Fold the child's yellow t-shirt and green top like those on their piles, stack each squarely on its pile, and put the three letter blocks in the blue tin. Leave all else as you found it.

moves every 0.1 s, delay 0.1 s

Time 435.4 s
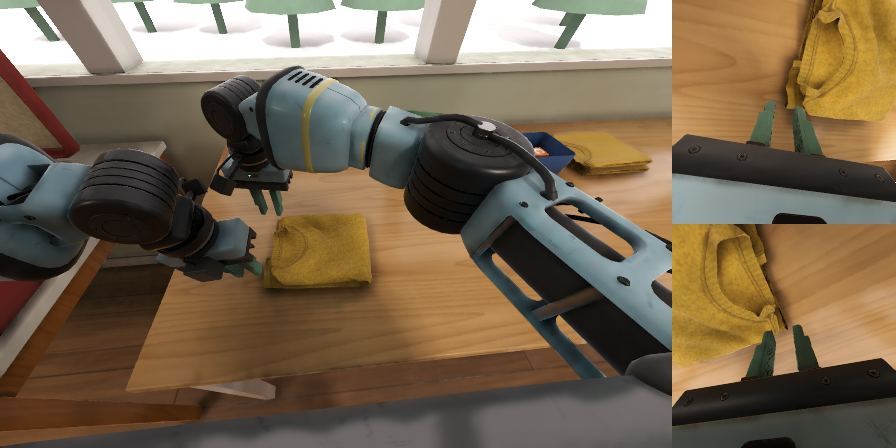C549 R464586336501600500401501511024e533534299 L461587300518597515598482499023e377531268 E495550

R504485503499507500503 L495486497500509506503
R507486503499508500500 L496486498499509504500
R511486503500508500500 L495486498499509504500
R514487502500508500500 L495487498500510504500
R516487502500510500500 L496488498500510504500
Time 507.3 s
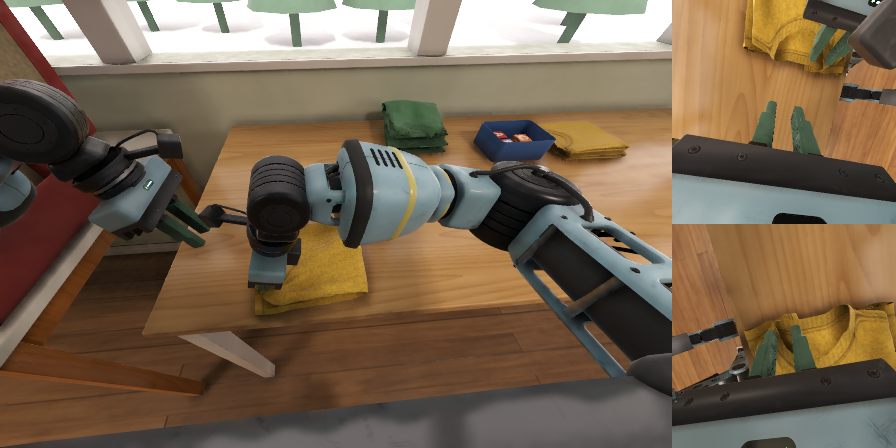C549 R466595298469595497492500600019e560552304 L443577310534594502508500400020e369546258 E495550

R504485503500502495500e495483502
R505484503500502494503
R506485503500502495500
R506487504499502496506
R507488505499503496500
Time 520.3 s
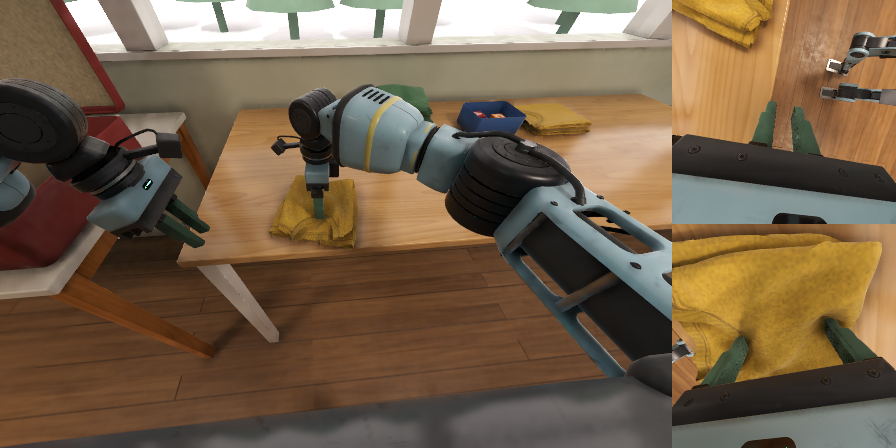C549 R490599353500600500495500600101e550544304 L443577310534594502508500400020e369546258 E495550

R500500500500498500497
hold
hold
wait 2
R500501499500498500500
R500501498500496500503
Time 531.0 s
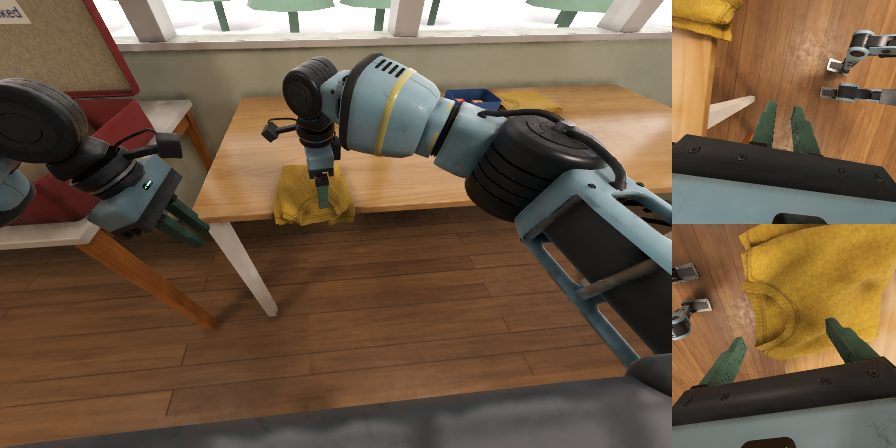C549 R490586351499600507481493598100e555538305 L443577310534594502508500400020e369546258 E495550

R506491491510503503500 L510501509509498509514
R508490490512503504500 L513500510511498510500
R507492490513502504500 L512500509512498510507
R506493490513502504500 L511502509512498510500
R507495490512502504500 L511502509512498509507
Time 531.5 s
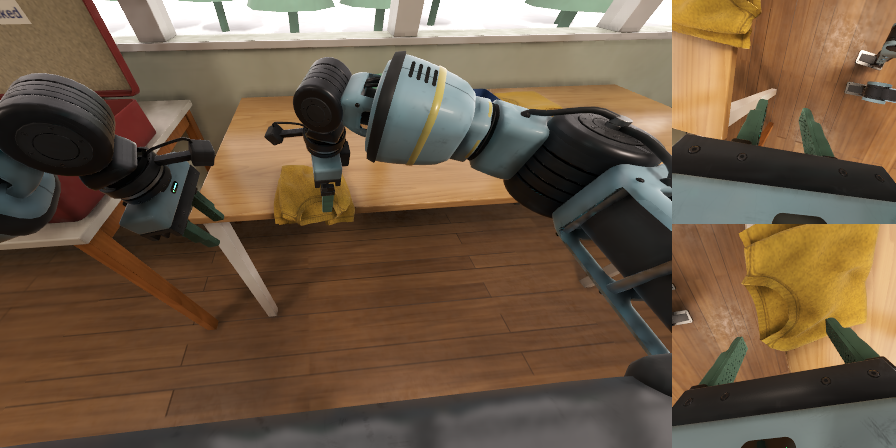C549 R493582346493595529486470594100e570537305 L449577315517596523509521403041e375544265 E495550

R507496491512501504500 L511502509512498508500
R507497491512501504500 L511501508512498508507
R507497490512501504500 L510501507513498507500
R507497490512501503500 L510501507513498506507
R507498490512500503500e514499497 L511502507513498506500
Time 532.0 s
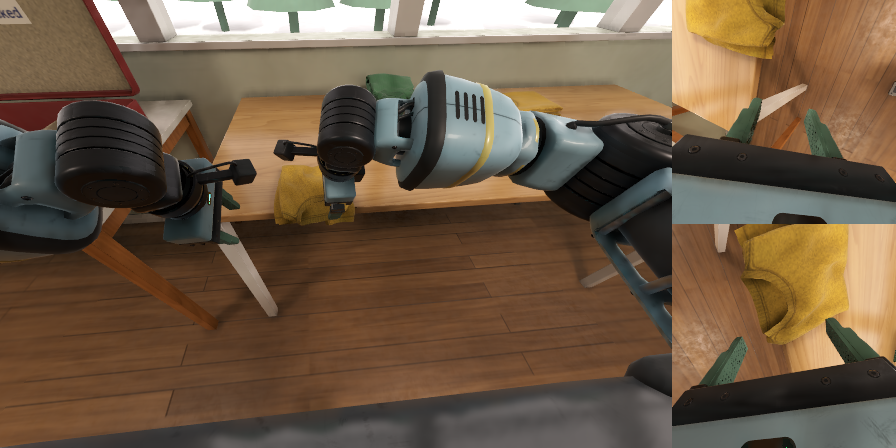C549 R497580341487585551492448585100e581538304 L455578319503589545508545411062e381544271 E495550

R507499491512500503500e515499497 L511502506513498506508e511499511
R508499491513500504500 L511502505514498505500
R508501489513499503500 L510502505514498504507
R508504488513499503500 L510504504514499504500
R508506488514498503500 L510506504515499504508
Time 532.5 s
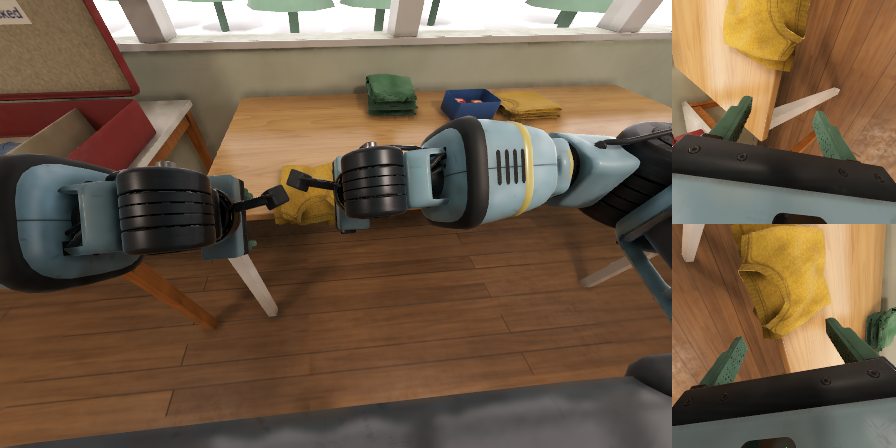C549 R501580335481569570495428569100e589540302 L461580322494574567506567426077e388546277 E495550

R507508488514498503500 L511509504516499503500
R508509489514498502500 L510511503517498502507
R507511490514497502500 L510512502517498502500
R507512492514497502500e508514496 L510513502517499502508
R506512494513497502500 L509514503516499502500
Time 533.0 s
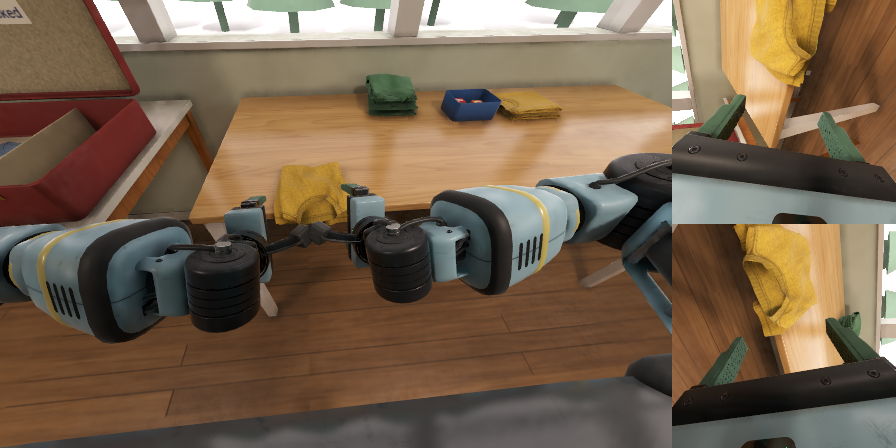C549 R505584330475549584496413550100e594546300 L466585323489552585505585448099e394552281 E495550

R504511496512498502500 L508514503514499502500e516513506
R503512498511498502500 L508513502513499502500
R503513500511497502500 L508514502512499502500
R503514501511498502500 L507515502511499502500
R503516501510498501500 L507514503510499501500
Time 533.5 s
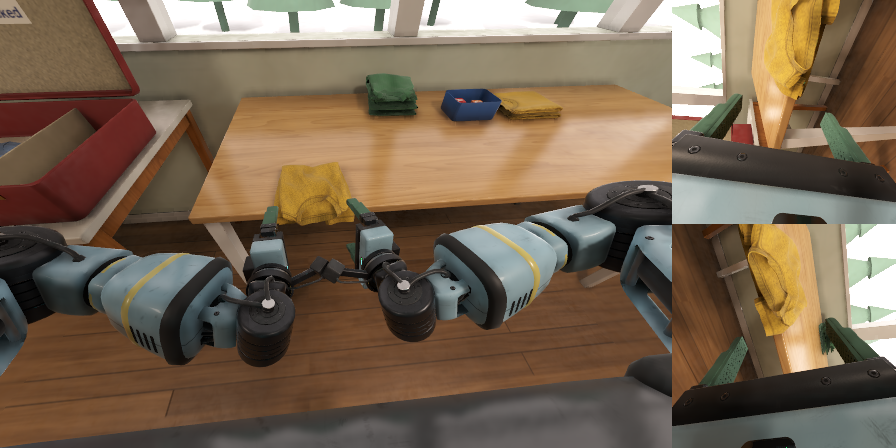C549 R507592328469526591498404527100e597557297 L471593325486526595502597474100e404562284 E495550

R502518501510498501500 L506515503509499501500
R502518502509498501500e499513497 L506516503509499501500
R501519502509497501500e498512497 L505517503509499501500
R500518502508497501500e496512497 L505516503507499501500
R500512501e498509498 L503510501504499501500e506511497
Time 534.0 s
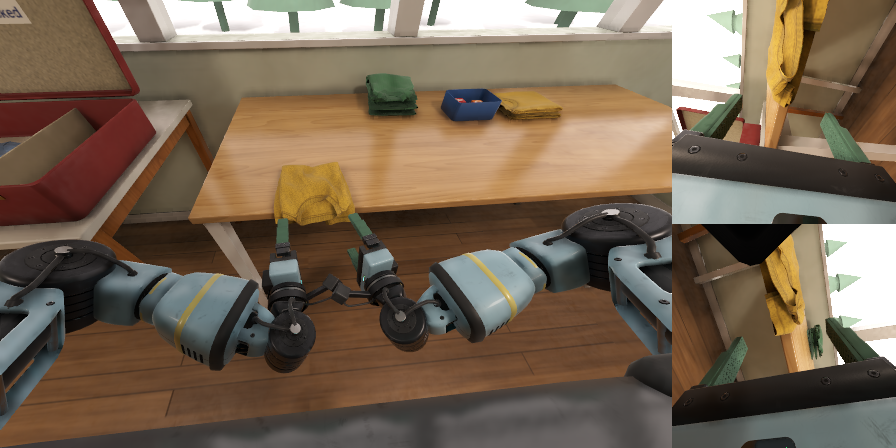C549 R508602329465509593499400510100e596564295 L474602326483510598501600490100e412570284 E495550

R500504500501500500500 L501504500
R501500500
hold
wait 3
L499500501
hold
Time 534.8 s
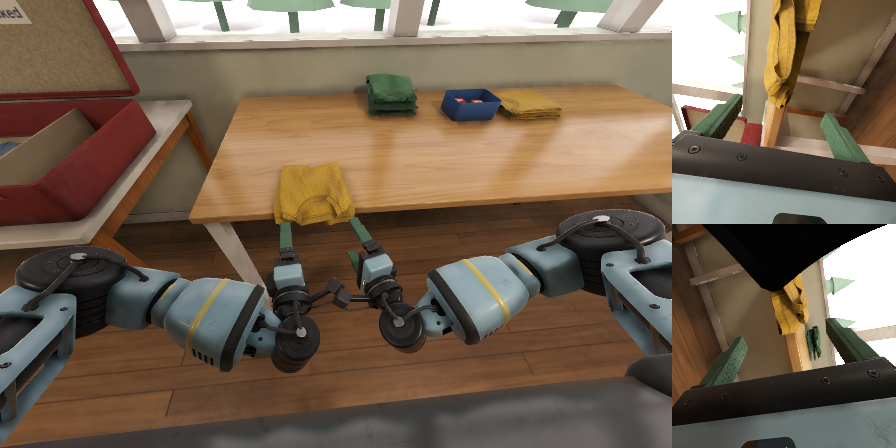C549 R508603329465509593499400509100e596565294 L474603326483508598500600491100e412571284 E495550

hold
hold
R493501520 L497500519
R486502539e488494507 L494501538
R484502543e485492509 L493502543
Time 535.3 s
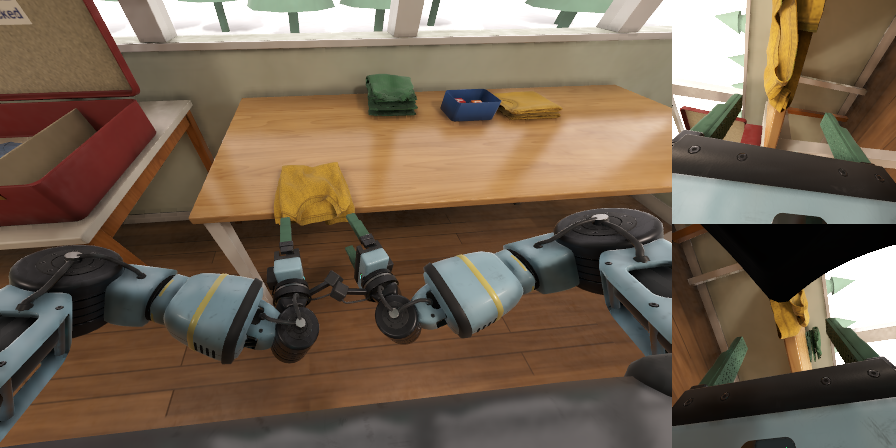C549 R505603338465508593499400509100e594564296 L473603335483508598500600492100e411570284 E495550

R486501538e485493508 L494501539
R489500531e487495506 L495501532
R491500526e490497504 L496500526500500499500
R493501518500499500500e492498503 L498500518
R496500511 L499500511
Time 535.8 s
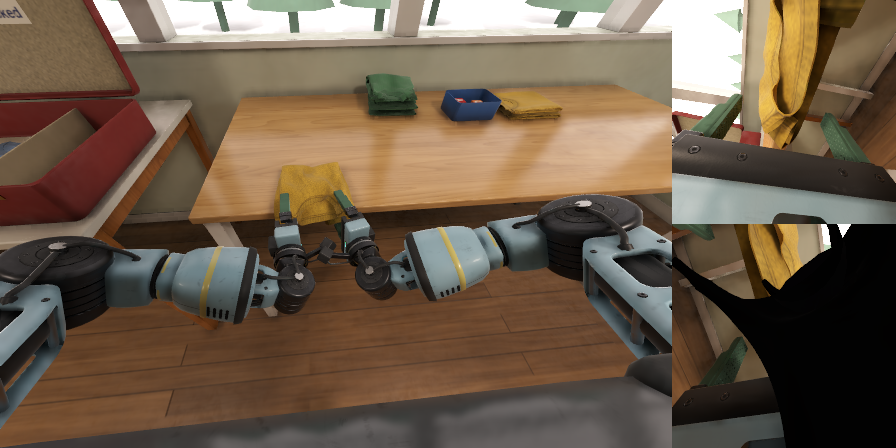C549 R499604354464508593499400509100e587562299 L470603351482508598501600492100e411567285 E495550

R498497504 L500497505
R499494501500500500495 L500494501499501500496
R500492500 L500492500
R500491500500500500492 L500492500500500500491
R500493498 L500493498
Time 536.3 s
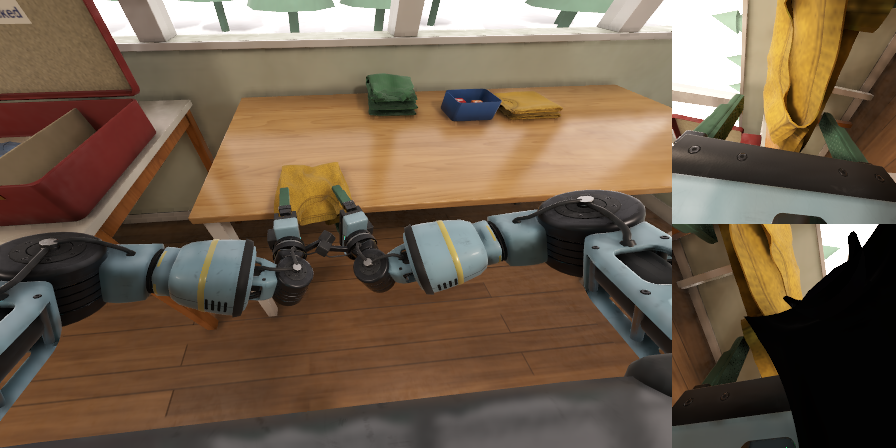C549 R499600355464508593499400509092e588560299 L470601352483509598501600491091e410565285 E495550

R501496496500500500496 L500496496500500500497
R502498494 L501498494
R502499493500500500493 L501499493500500500492e501498501
R502500493 L502499493
R502500493500500500493 L502499493500500500494
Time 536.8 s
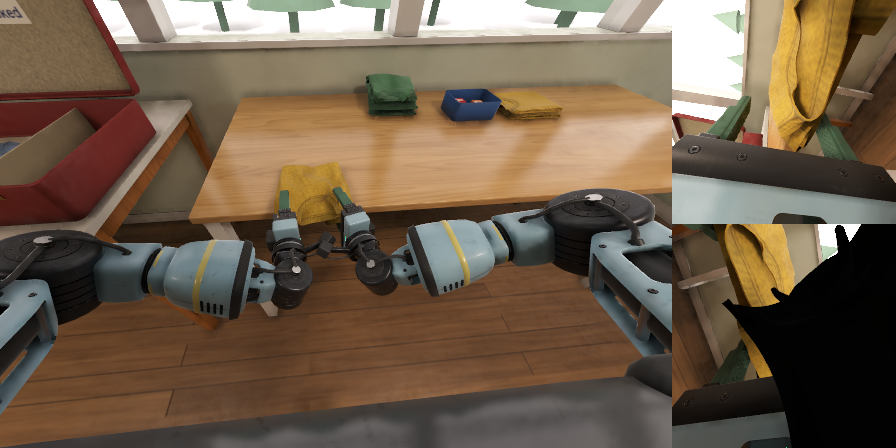C549 R499599352464508593499400509081e589560299 L471599350483509598501600491080e409564285 E495550

R501500494 L501501494
R500500495 L501499495
L500500497
hold
hold
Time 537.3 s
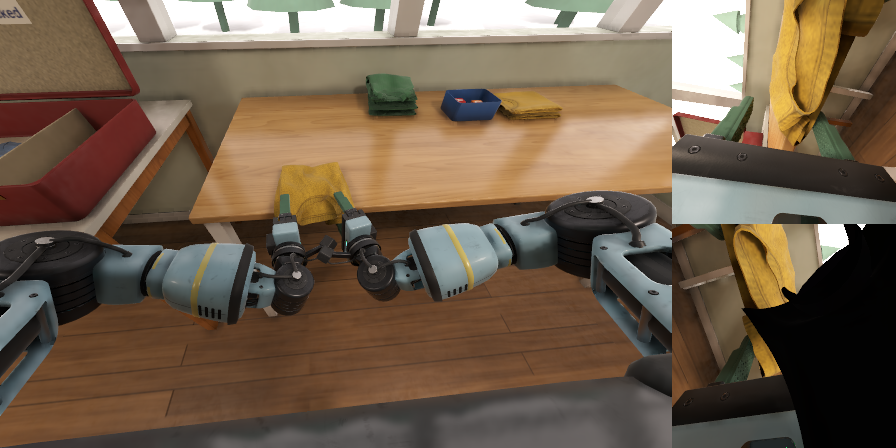C549 R500599350464508593499400509074e590560299 L471599347483509598501600491074e409565285 E495550

R500500500500500500487 L500500500500500500487
hold
hold
hold
R500500499500500500488 L500500499500500500487
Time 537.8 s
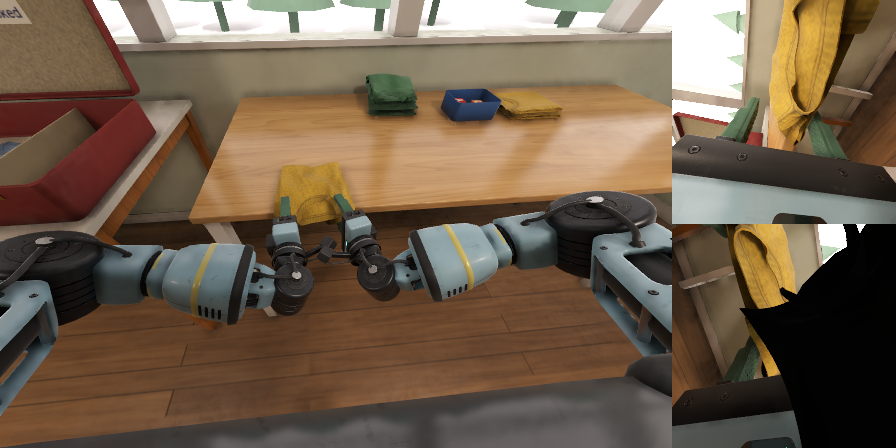C549 R500599350464508593499400509061e590560299 L471599347483509598501600491061e409565285 E495550

hold
hold
hold
R500500500500500500487 L500500500500500500487
hold
R500501500 L500501500
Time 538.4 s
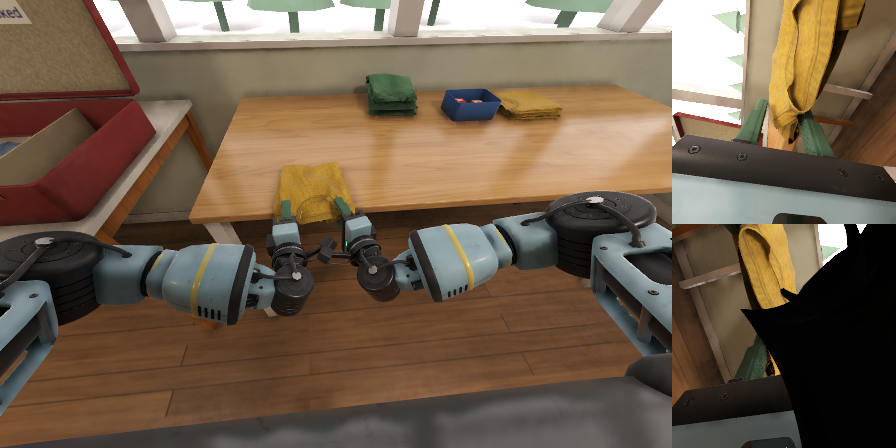C549 R500599350464508593499400509036e590560299 L471599347483509598501600491035e409565285 E495550

hold
R500500500
hold
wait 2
R500500500500500500490 L500500500501499500490
R500501500500500500490 L500500500501499500490
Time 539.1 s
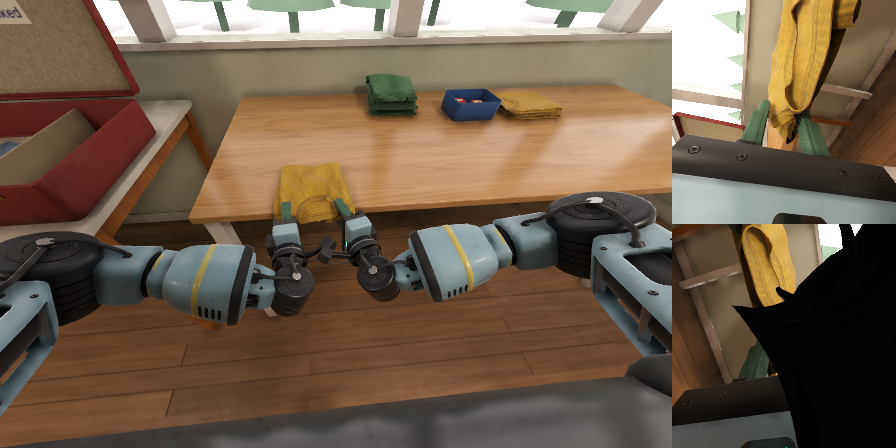C549 R500599350464508593499400509036e590561299 L471599347483509598501600491033e409565285 E495550

R500501500500500500490 L501500500500500500490
R500501500500501500490 L501500501500500500490
R500500500500501500490 L500501501500500500492
R500500500500500500492 L500501500500500500492
R501500500500500500492
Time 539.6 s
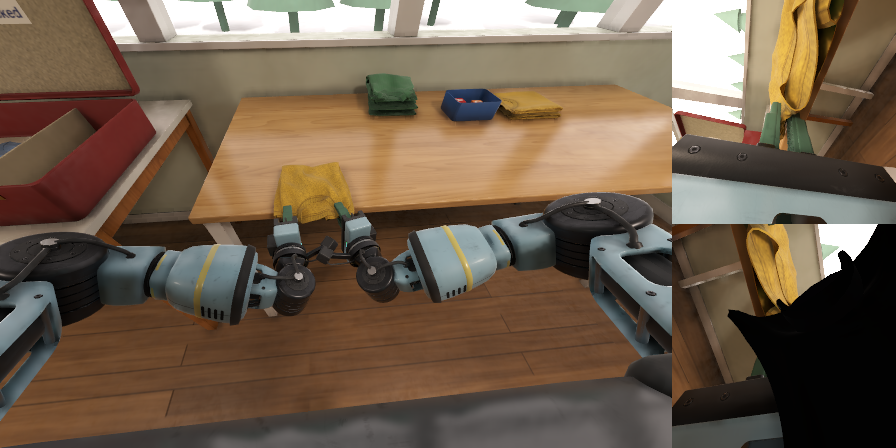C549 R500600350465508593499400509016e589561299 L471600347482509598501600492008e410565285 E495550

R501501500500500500495
hold
hold
hold
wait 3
R500496502497500499500e500491502 L500496502497500500500
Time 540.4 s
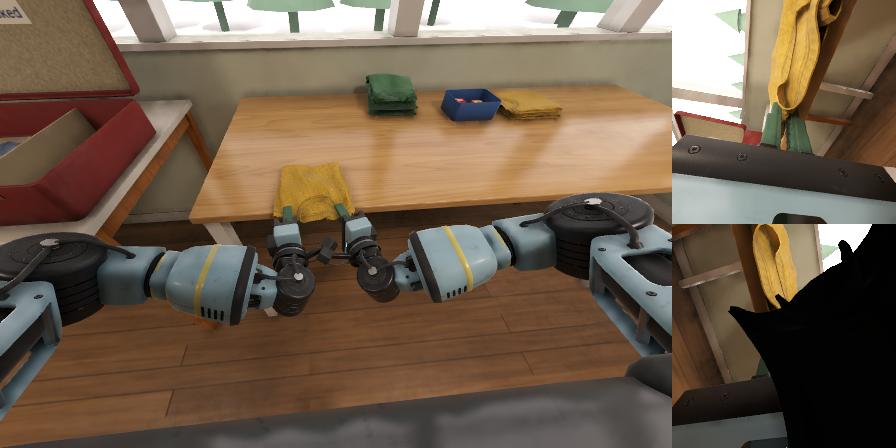C549 R500600350465508593499400508008e590561298 L471600347482508598501600492008e410565285 E495550

R499491503494500499500e502485503 L500491504494501500500
R498487505492500500500e503483503 L500487505492501499500
R498484507491500500500 L499487505491500499500
R499481508490500499500 L499482508490500499500
R499479508489500499500 L500479509489500499500
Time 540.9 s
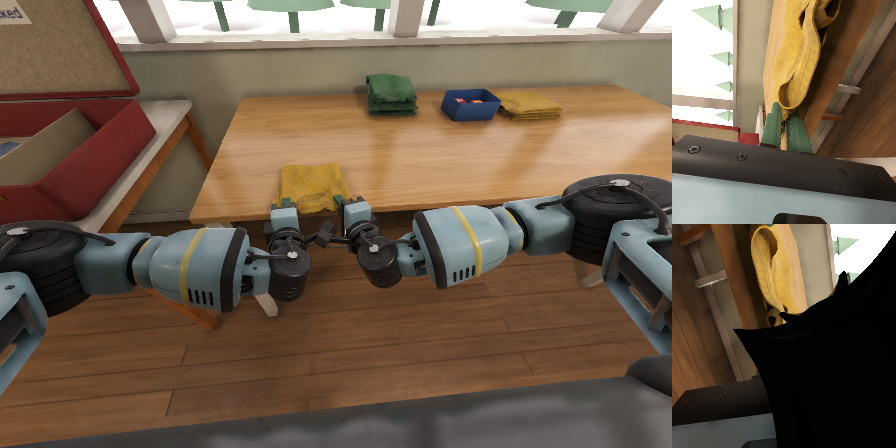C549 R500594352465520591498402521008e591554300 L471594349483521596502598479008e408560286 E495550

R498476510488500499500 L500475511488500499500e496476504
R498472513487500499500e501465502 L500473512488500499500e497473504
R498471514487500499500e500463501 L499471514488500499500
R498470515487500499500e497464500 L500471515487500499500
R498472515487500499500 L499471516488500499500
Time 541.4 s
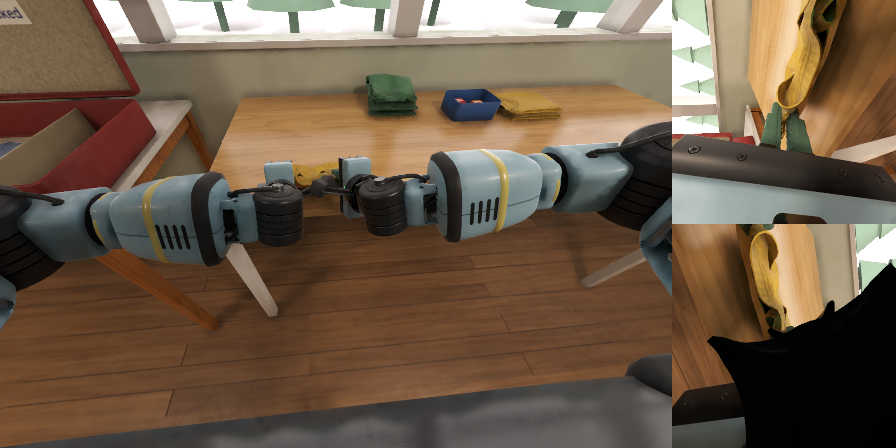C549 R499578360466543583496411545008e592534301 L471578357484545588503589455008e406545288 E495550

R497471518488500499500 L500471518488500498500
R497472519488500499500 L499471520488500498500
R497471521488500500500 L499471521489500499500
R498471521489500500500 L499472521490500499500
R498472521491500500500 L499473521491500499500
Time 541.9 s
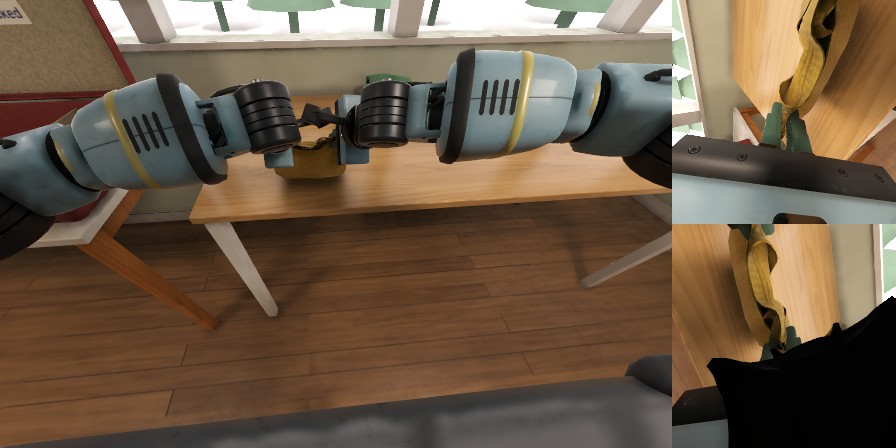C549 R497562371466561572494423563008e587520300 L471562368485563576505577437008e411534290 E495550

R498473520492500500500 L498473521492500499500
R498476519492500499500e483488500 L498475520493500499500
R498476518493500499500e480489501 L498476519494500499500
R498477518493500500500e478492502 L498477518494500500500
R499478518494500500500e477496503 L498477518495500500500
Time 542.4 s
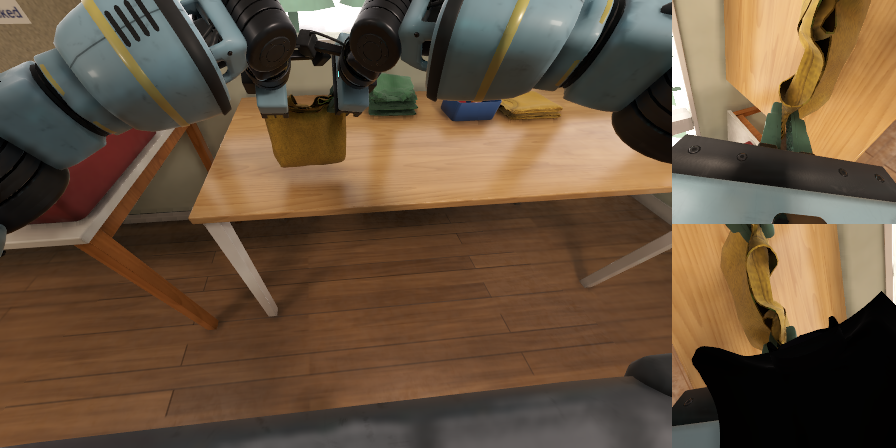C549 R496548381467571562494432573007e577514301 L470549379486573566506568427008e422526292 E495550

R499481517496500499500 L499481517496500500500
R500489510498500500500 L499489510
R500496503 L500495503499500500500
L500499500
hold
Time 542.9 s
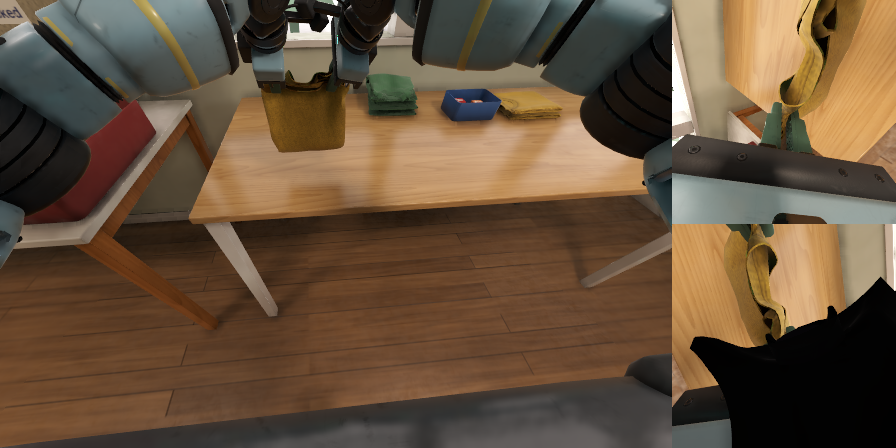C549 R496543386467573559494435576007e571514301 L469543384486576563506564423008e429522293 E495550

L499501500501500500500
hold
hold
hold
hold
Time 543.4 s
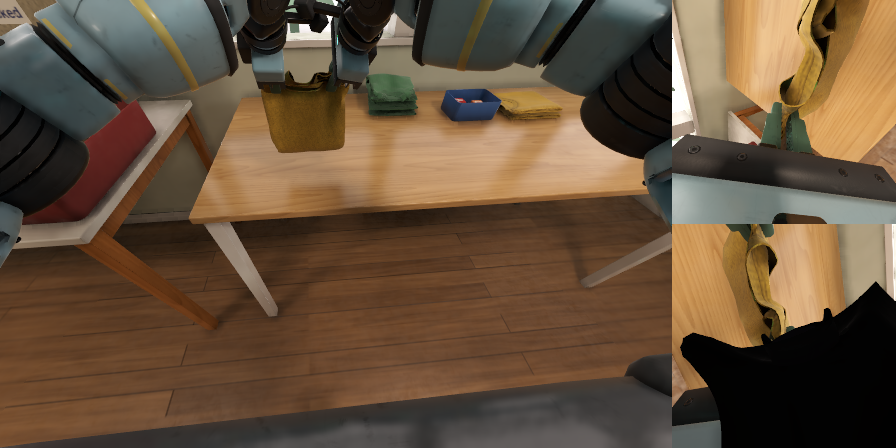C549 R496543386467573560494435576007e571514301 L469543384486576564506565424008e428522293 E495550

hold
hold
hold
hold
hold
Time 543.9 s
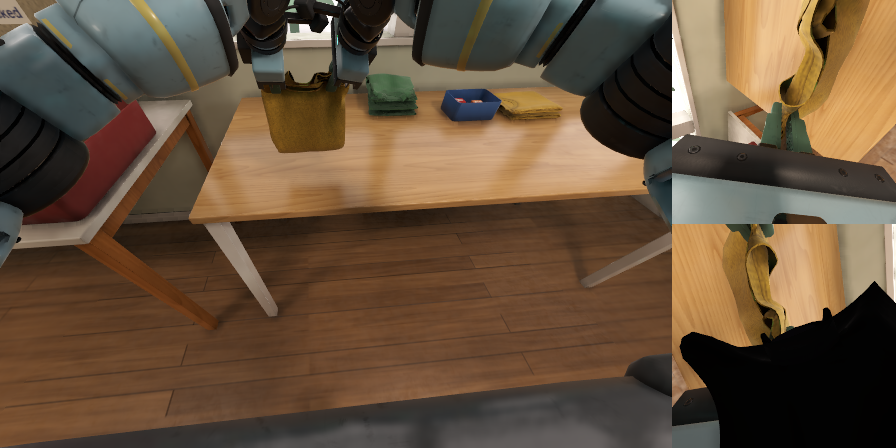C549 R496543386467573560494435576007e571514301 L469543384486576564506565424008e428522293 E495550

hold
hold
hold
hold
hold
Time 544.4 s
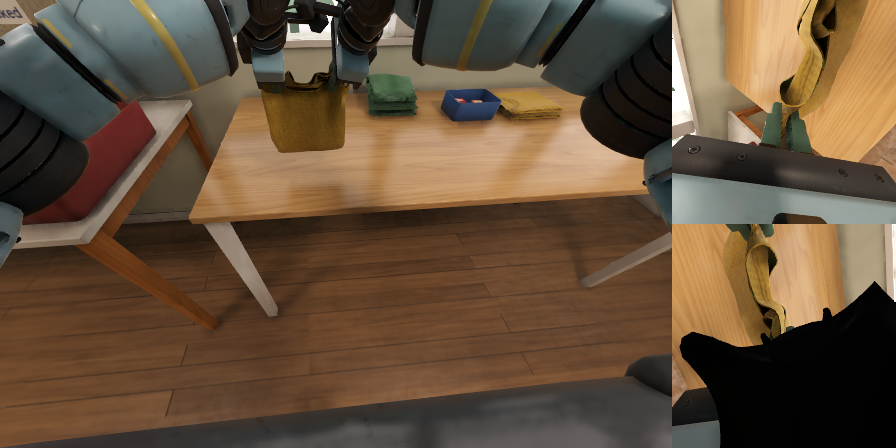C549 R496543386467573560494435576007e571514301 L469543384486576564506565424008e428522293 E495550

hold
hold
hold
hold
hold
hold
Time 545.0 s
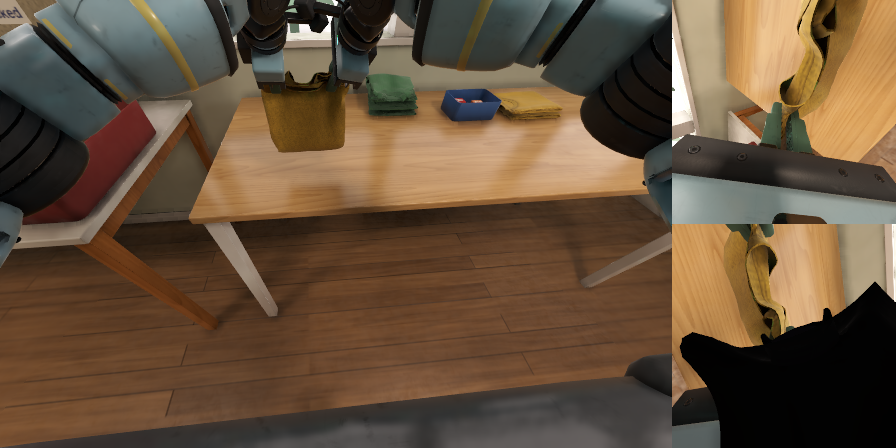C549 R496543386467573560494435576007e571514301 L469543384486576564506565424008e428522293 E495550

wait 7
R501498484499501499500 L501498483500501500500
R502497468 L501497467e471497494
R503495462499502500500 L500496461499502500500
R504497463498503500500e519485491 L502496462499503500500
R504498466497503500500 L503497466499503499500
